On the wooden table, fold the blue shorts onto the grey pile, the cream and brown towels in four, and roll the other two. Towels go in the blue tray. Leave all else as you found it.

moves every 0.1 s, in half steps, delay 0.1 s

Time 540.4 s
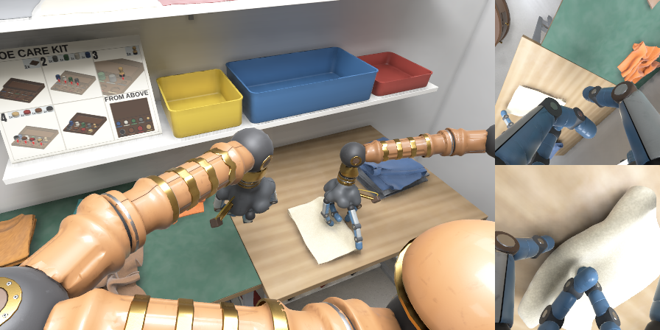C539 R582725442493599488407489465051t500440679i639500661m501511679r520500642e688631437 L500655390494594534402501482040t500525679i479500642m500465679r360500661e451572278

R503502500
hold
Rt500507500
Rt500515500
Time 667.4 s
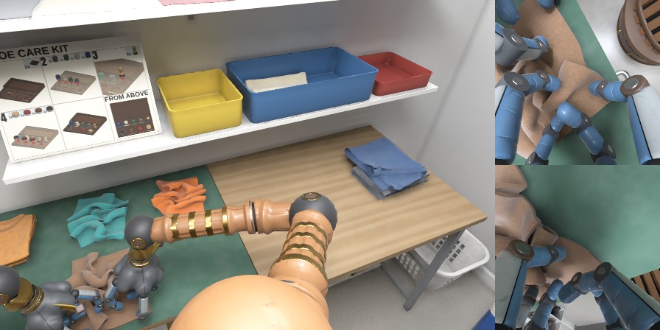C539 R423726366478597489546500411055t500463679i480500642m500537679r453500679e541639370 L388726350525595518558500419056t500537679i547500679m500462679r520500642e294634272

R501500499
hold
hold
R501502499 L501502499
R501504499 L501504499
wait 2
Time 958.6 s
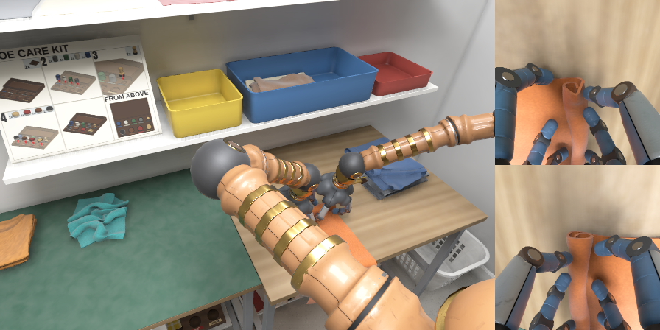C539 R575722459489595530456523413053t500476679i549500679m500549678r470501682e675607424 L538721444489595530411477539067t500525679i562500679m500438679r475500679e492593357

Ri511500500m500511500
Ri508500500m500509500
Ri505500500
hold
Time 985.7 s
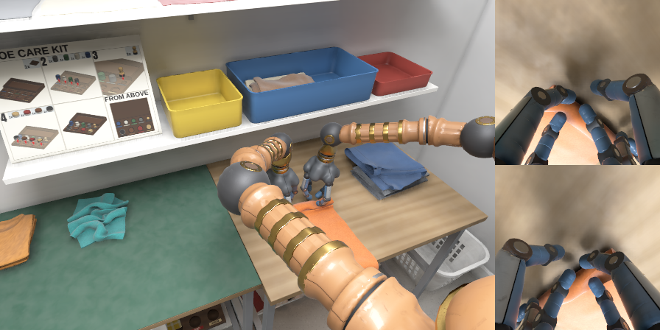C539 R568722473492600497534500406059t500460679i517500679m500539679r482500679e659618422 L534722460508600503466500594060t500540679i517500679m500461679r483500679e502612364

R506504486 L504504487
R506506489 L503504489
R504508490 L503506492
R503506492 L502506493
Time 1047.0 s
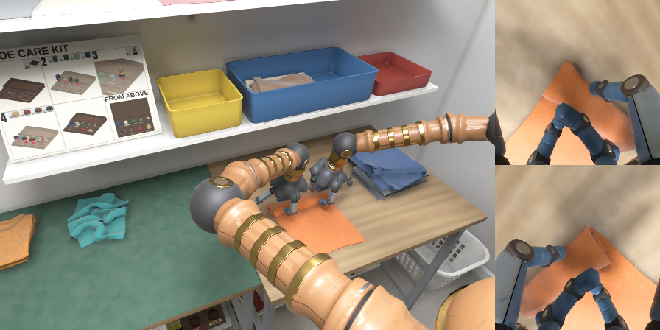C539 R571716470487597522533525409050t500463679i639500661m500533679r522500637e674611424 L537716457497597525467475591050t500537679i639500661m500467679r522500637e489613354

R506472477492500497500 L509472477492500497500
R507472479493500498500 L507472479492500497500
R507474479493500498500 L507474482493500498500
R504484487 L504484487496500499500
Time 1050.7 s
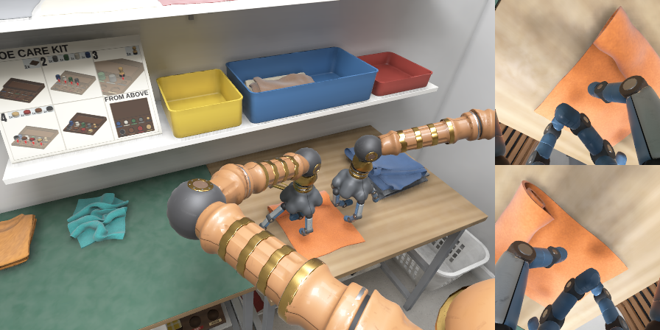C539 R588712443493600504534506406050t500465679i639500661m500535679r522500637e690606424 L546712428503600507466494594050t500535678i639500661m500466679r522500637e480608346

R536506448490500496500e524506496 L518506441490500498500
R522504468493500498500e514506497 L512502463
hold
R500500497 L500500500499500499500
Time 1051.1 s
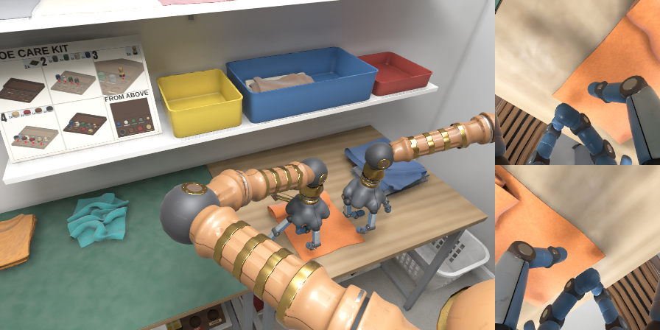C539 R595713432495600499534500406050t500465679i639500661m500535679r522500637e696606423 L550713416504600502466500594050t500535678i639500661m500466679r522500637e478608344

hold
hold
hold
R503512497 L506514494
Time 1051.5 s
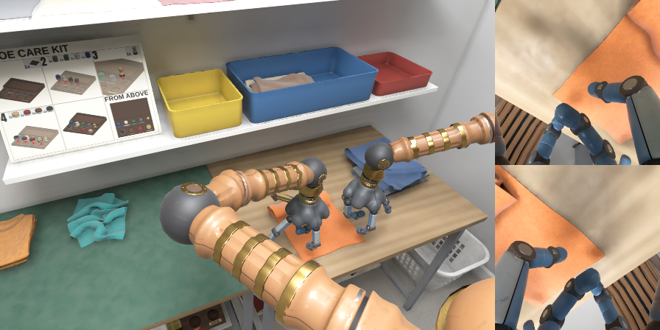C539 R595714432495600498534500406050t500465679i639500661m500535679r522500637e696606423 L550713416505600501466500594050t500535678i639500661m500466679r522500637e478608344

R504530496501500499500 L509530492
R503536494 L509536492500500503500
R503536494501500499500 L509534492
R506536494 L511534492
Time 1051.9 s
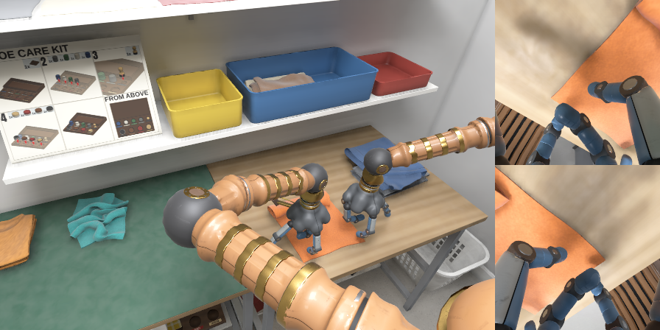C539 R596719432496600498534500406050t500465679i639500661m500535679r522500637e695609423 L551719415504600501466500594050t500535678i639500661m500466679r522500637e479611345

R506532494501500499500e489520500 L509532492
R504518496e487508501 L504518493
L501504496
L501498499
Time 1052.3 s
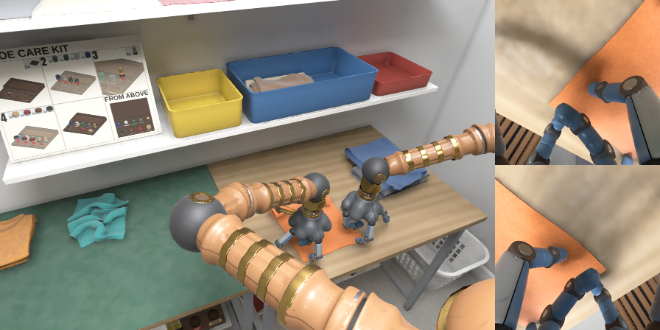C539 R597726431497600499534500406050t500465679i639500661m500534679r522500637e694613423 L553726414504600501466500594050t500535678i639500661m500466679r522500637e481616345

L501498499499500501500
hold
hold
hold
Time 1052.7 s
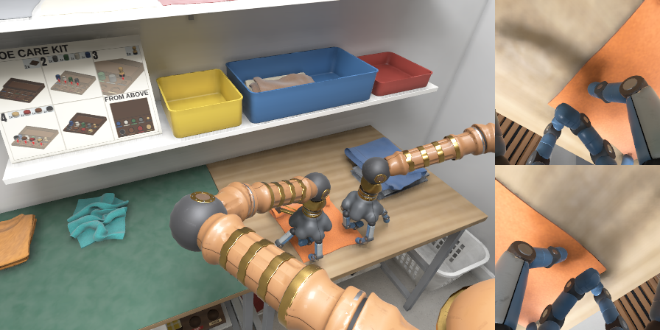C539 R597726431497600499534500406050t500465679i639500661m500534679r522500637e694612423 L553726414503600500466501594050t500535678i639500661m500466679r522500637e481616346

hold
R499500499
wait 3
R500500497 L501500499
R500502497 L501502499
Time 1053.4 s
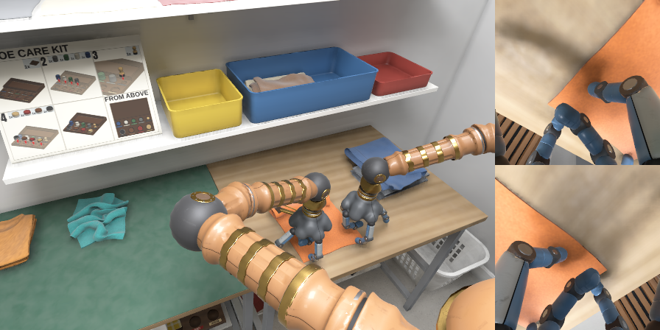C539 R596726431497600499534500406049t500465679i639500661m500534679r522500637e694613423 L553726414503600500466501594050t500535678i639500661m500466679r522500637e481616346

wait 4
L499500499
hold
hold
hold
R500502497 L501502499
hold
R501502499 L499502499
hold
hold
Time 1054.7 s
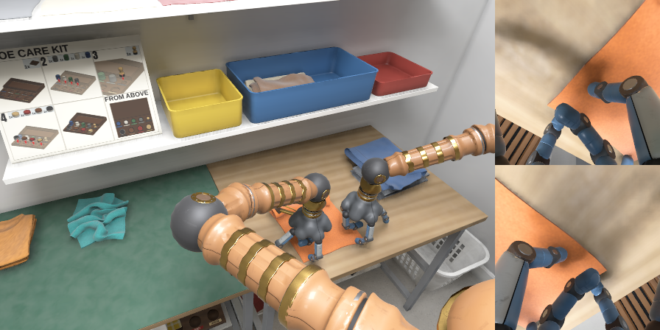C539 R596726431497600499534500406049t500465679i639500661m500534678r522500637e694613423 L553726414503600501466501594050t500534678i639500661m500466679r522500637e481616346

Lt500491501m500507501
Lt500489501
Lt500489500m500507500
Lm501508499
hold
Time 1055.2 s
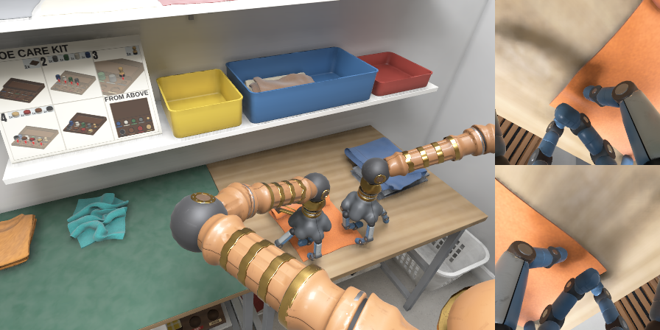C539 R596726431497600499534500406049t500465679i639500661m500534678r522500637e694613423 L553726414503600501466501594034t500525679i639500661m499472679r522500637e481616346

hold
Lm500503500
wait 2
Rt500511501m500493501
hold
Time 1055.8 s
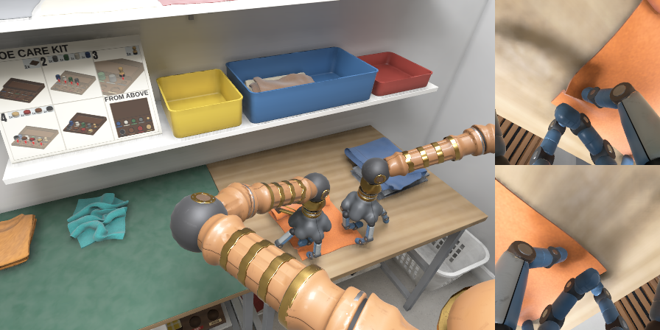C539 R596726431497600499534500406049t500465679i639500661m500534678r522500637e694613423 L553726414503600500466501594027t500523679i639500661m500476679r522500637e481616346

Rt500511500m500493501
R500504497t500505499m500492500
hold
hold
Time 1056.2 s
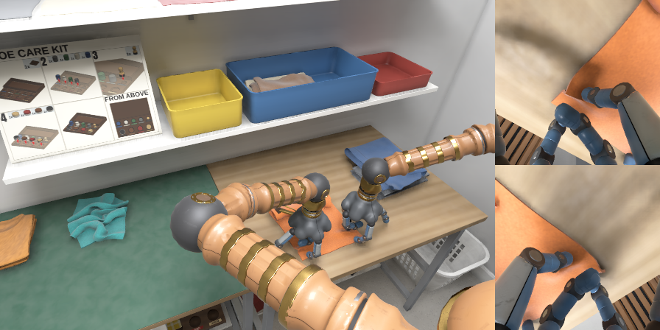C539 R596726431497600499534500406030t500477679i639500661m500527680r522500637e694613423 L553726414503600500466501594027t500522679i639500661m500476679r522500637e481616346

Rm500497499
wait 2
Lt500486497m500510497
Lm500512496
Lt500485495m500512495
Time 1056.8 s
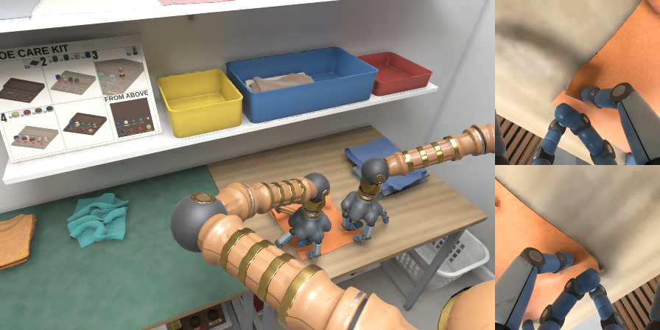C539 R596726431497600499534500406026t500478679i639500661m500524679r522500637e693613423 L553726414503600500466501594023t500520678i639500661m500477679r522500637e481616346

Lt500483492m500512494
Lm500512494
hold
hold
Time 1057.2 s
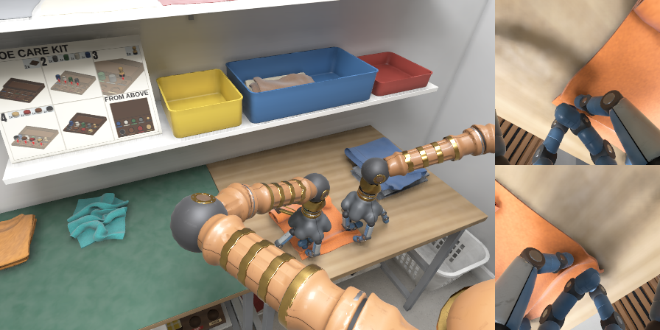C539 R596726431497600499534500406026t500478679i639500661m500523679r522500637e694613423 L553727414503600500466501594003t500506675i639500661m500484677r522500637e481616346

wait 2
Rt500514497m500490498
Rm500489496
Rt500515496m500488496
Rt500517492m500488494
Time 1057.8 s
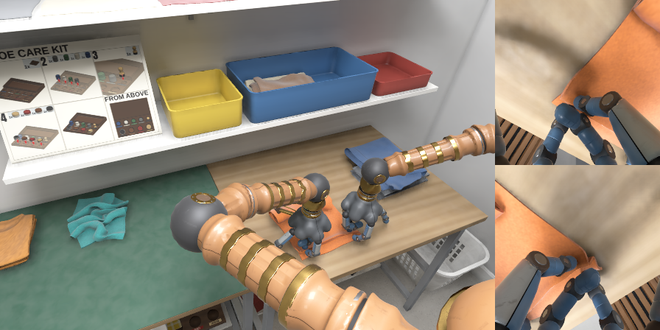C539 R596726431497600499534500406010t500488677i639500661m500518678r522500637e694613423 L553726414503600500466501594002t500505675i639500661m500484678r522500637e481616346

Rm500488494
R501500499m501488494
hold
hold
hold
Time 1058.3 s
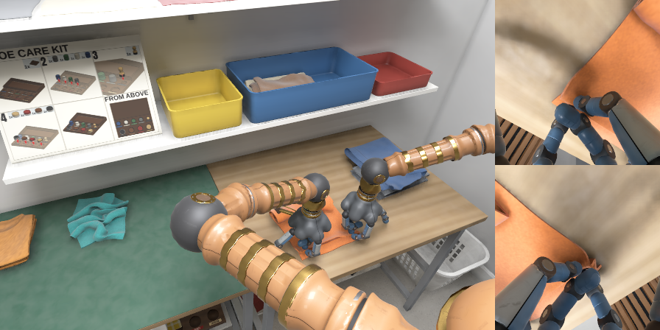C539 R596726431497600499534500406000t500496674i639500661m499515677r522500637e693613423 L553726414503600500466501594002t500505675i639500661m500484678r522500637e481616346

R501492499501500501500m501487493 L500490497503500500500
R500482500503500503500 L499480499506500500500
R497476500504500501500 L497476500506500500500
R499474499504500501500 L497476500506500500500
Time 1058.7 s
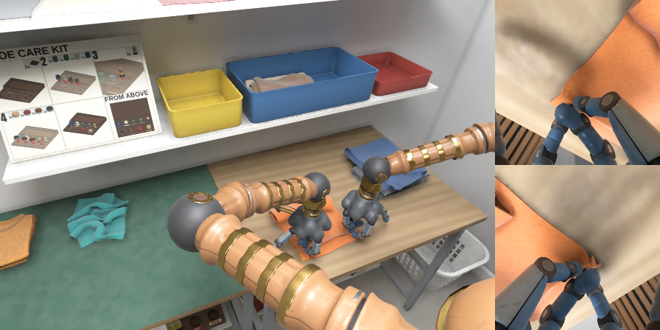C539 R596724432496600500534502406000t500497674i639500661m500515678r522500637e695612423 L552724414503600503466498594001t500504675i639500661m500484678r522500637e480615345

R497476500504500504500 L496476501e497482500
R499478501m500487493 L497478500503500500500e497482500
R500486500501500501500m500487493 L500486500e499498499
Le501502501
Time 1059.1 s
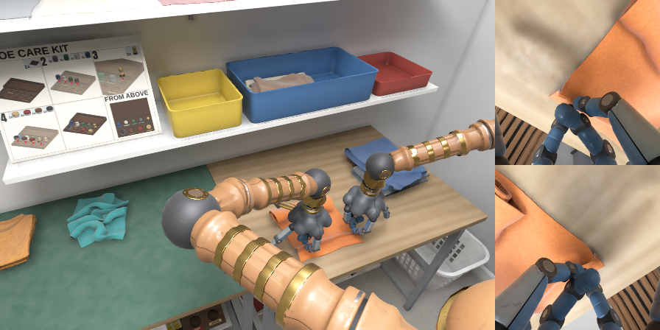C539 R596719432494600503534505406000t500499673i639500661m500513677r522500637e696609423 L552719415503600506466496594001t500504675i639500661m500484678r522500637e479611344

Rt500506496
R500498497m500486492
hold
Rt500495504m500498499
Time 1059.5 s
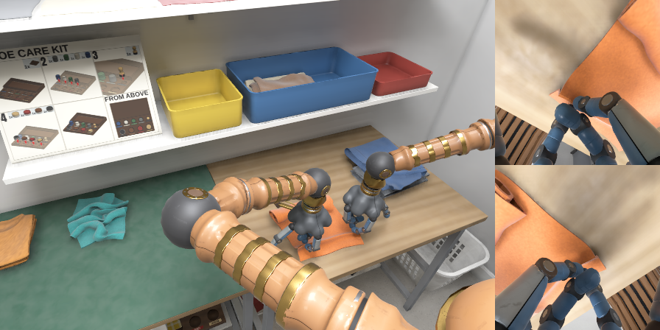C539 R595719432493600503534505406000t500499673i639500661m500512677r522500637e696609423 L552719415503600506466496594001t500504675i639500661m500484678r522500637e478611344

Rt500488503m500507501
Rt500488503
Rt500487503m500507500
Rt500488502m500507500
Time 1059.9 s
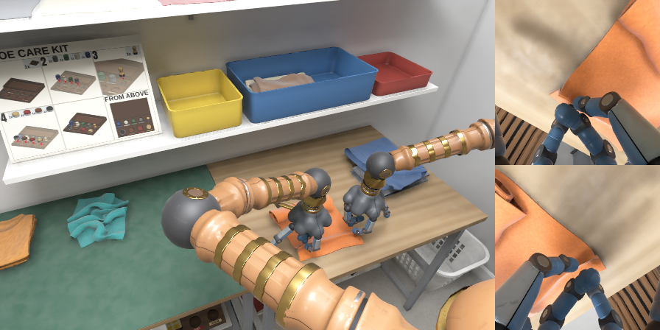C539 R595719432493600503534505406011t500487677i639500661m500518678r522500637e696609423 L552719415503600506466496594001t500504675i639500661m500484678r522500637e478611344

Rt500487502m500507500
Rt500488501m500507500
Rt500488500m500508500
Rt500489500m500509501
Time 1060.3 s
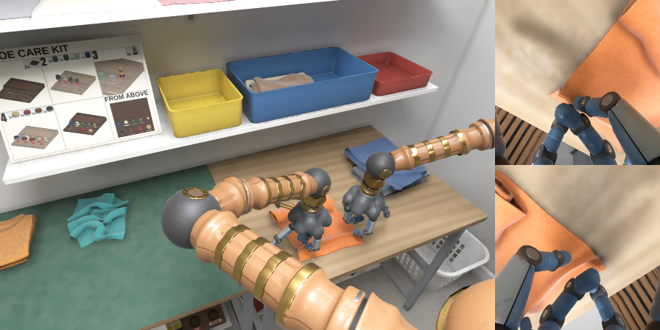C539 R595719432493600503534505406034t500472679i639500661m500525677r522500637e696609423 L552719415503600506466496594001t500504675i639500661m500484678r522500637e478611344

Rm500510502
Rm500508502
hold
hold
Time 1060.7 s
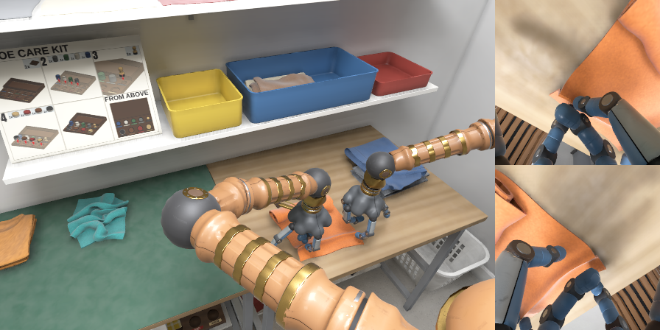C539 R595719432493600503534505406053t500463679i639500661m500535679r522500637e696609423 L552719415503600506466496594001t500504675i639500661m500484678r522500637e478611344

R504500493499500499500
R509502486m500501500
R509502483496500499500
R509504483
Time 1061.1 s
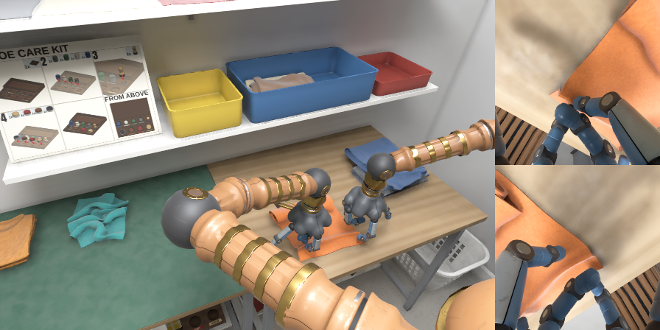C539 R597720430494600502534503406055t500463679i639500661m500537679r522500637e697609422 L552719415503600506466496594001t500504675i639500661m500484678r522500637e478611344

R504514490497500500500
R503522497497500500500e487512501
R501526499e484514501
R501524499499500499500
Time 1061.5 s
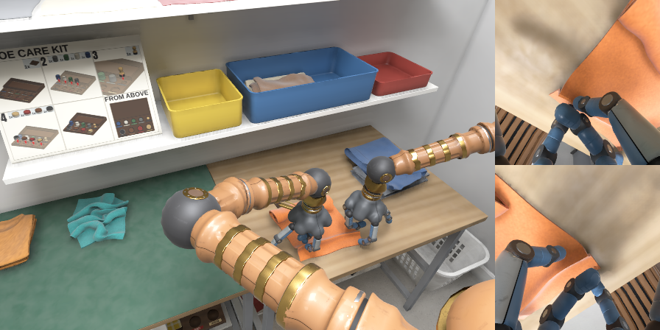C539 R597723429495600499534501406055t500463679i639500661m500537679r522500637e697611422 L552719415503600506466496594001t500504675i639500661m500484678r522500637e478611344

R500514497
hold
hold
R501502499
hold
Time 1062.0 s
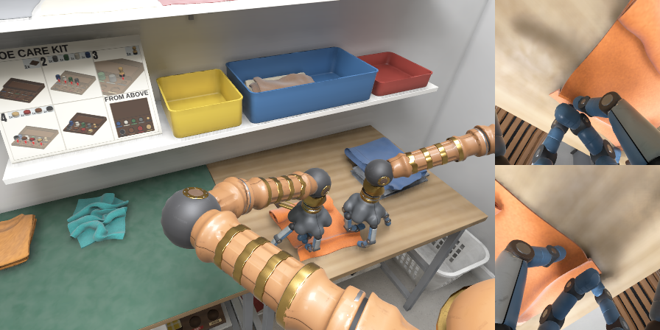C539 R597726429495600498534500406055t500463679i639500661m500537679r522500637e696613422 L552719415503600506466496594001t500504675i639500661m500484678r522500637e479611344

hold
R501504499
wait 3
Rt500505500m500495500
Rt500511501m500493501
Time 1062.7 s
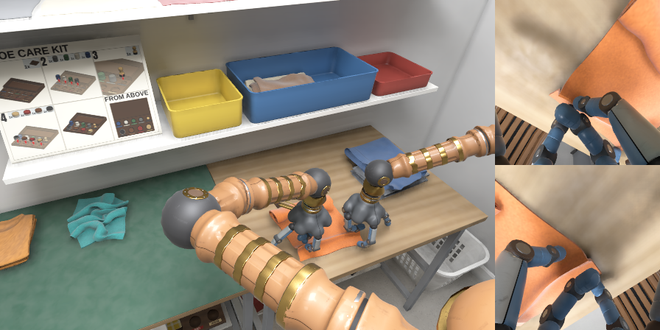C539 R597726429495600498534500406054t500463679i639500661m500537679r522500637e696613422 L552719415503600506466496594001t500504675i639500661m500484678r522500637e479611344

Rt500511501m500493501
Rt500511500m500493501
Rm500493500
Rm500493500
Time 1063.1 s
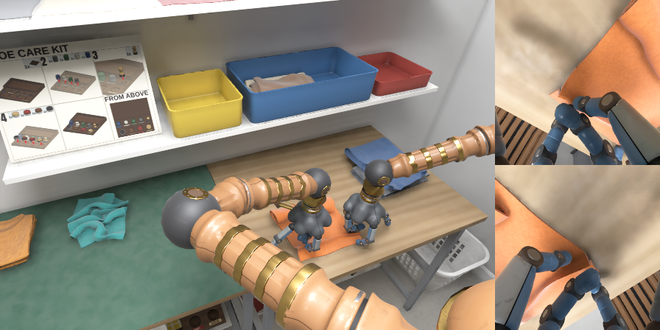C539 R597726429495600498534500406033t500476680i639500661m500529679r522500637e696613422 L552719415503600506466496594001t500504675i639500661m500484678r522500637e479611344

hold
hold
hold
Rt500515496m500490497
Rm500488496
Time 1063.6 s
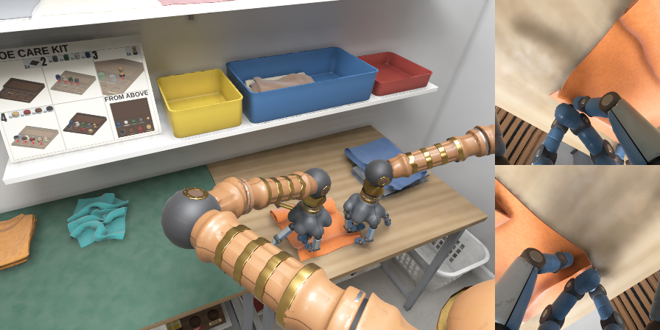C539 R597726429495600498534500406026t500477679i639500661m500523679r522500637e696613422 L552719415503600506466496594001t500504675i639500661m500484678r522500637e479611344

Rt500516494m500488495
Rt500518491m501488494
Rm501488494
hold
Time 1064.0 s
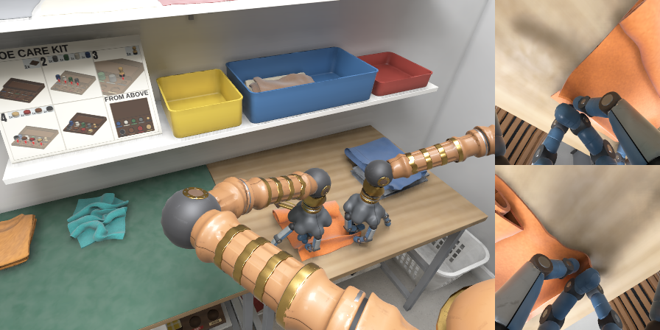C539 R597727429495600498534500406005t500491676i639500661m499516677r522500637e696613422 L552719415503600506466496594001t500504675i639500661m500484678r522500637e479611344

hold
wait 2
R496490499501500501500 L497490500503500500500
R490478501504500501500 L491482503
R487472501507500502500 L489478503
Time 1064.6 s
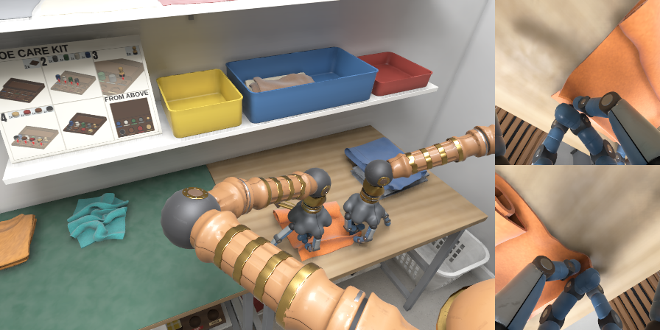C539 R597726429495600498534500406004t500493676i639500661m499517678r522500637e696613422 L551718415503600506466495594001t500504675i639500661m500484678r522500637e478610343

R489470500507500502500 L489480503
R489470500506500503500 L490480501501500501500
R489472503506500503500 L491480503
R491476508 L493478510503500500500
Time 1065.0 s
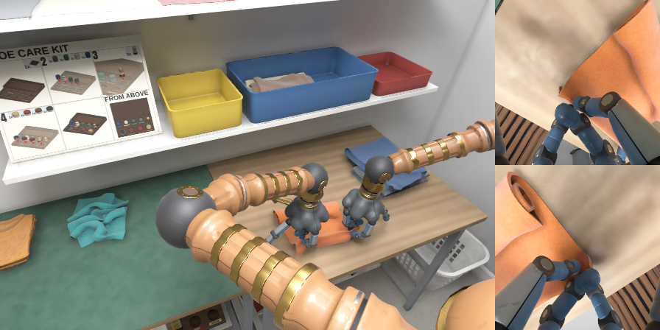C539 R594720429493600503534505406004t500493676i639500661m499517678r522500637e695609423 L549714416503600507466494594001t500504675i639500661m500484678r522500637e477608342

R493478513503500500500 L491478517
R494478517 L491478520501500501500
R496480518501500501500e496488501 L494478520
R496480518503500503500 L494476520504500501500
